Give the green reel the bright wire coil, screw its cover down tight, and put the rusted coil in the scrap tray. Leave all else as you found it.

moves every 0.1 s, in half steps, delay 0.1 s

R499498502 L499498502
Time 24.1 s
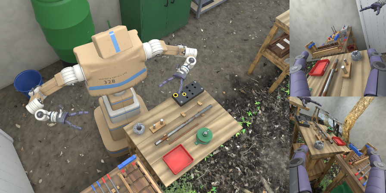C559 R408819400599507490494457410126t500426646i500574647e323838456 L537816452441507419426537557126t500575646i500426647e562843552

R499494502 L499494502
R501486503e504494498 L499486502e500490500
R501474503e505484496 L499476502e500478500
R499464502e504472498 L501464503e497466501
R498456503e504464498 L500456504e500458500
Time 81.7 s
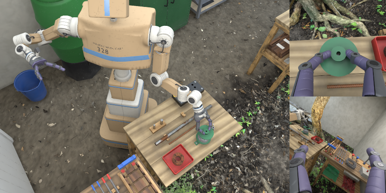C559 R373766443578507438446457427126t500426646i500574647e333789533 L592847396538575445418500443028t500525646i500480646e521816473

hold
hold
hold
L504504504e502500504
L504510504e500500502
L504514504e496500500
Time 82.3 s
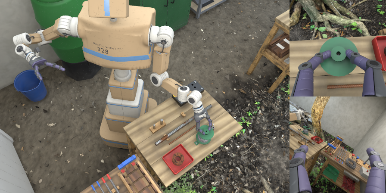C559 R373766443578507438446457427126t500426646i500574647e333789534 L592847396538575445418500443028t500525646i500480646e521816473

L502512502e496500500
L502506502
hold
hold
hold
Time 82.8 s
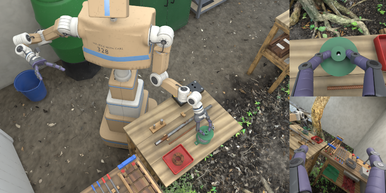C559 R373766443578507438446457427126t500426646i500574647e333789534 L592850396538575445417500444028t500525646i500480646e521816473

L500514502
L500528502
L502532502
L502526502
L500514502
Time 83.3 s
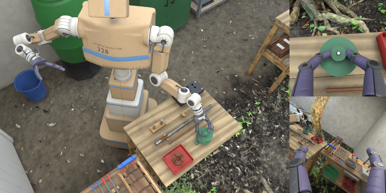C559 R373766443578507438446457427126t500426646i500574647e333789534 L592855396538575445417500444028t500525646i500480646e520816473

hold
hold
hold
L502500502t500494498i500507498
Lt500499500i500501500
Lt500502500i500498500
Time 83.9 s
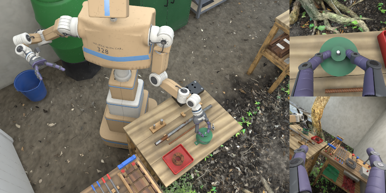C559 R373766444578507438446457427126t500426646i500574647e333789534 L592857396538575445417500444028t500525646i500480646e520816473

L502498502t500504500i500496500
L502494502t500507500i500492500
L502486502i500492500
L502464502t500502500
L502446502
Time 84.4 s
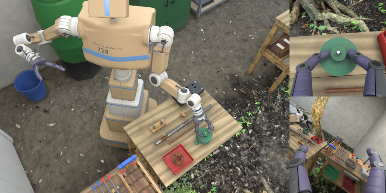C559 R373766443578507438446457427126t500426646i500574647e333789534 L592856396538575445417500444042t500531646i500472646e520816473

L508446506502504502500
L517460513508508502500
L529472523514516503500
L537484530520522505500
L544490536524528505500
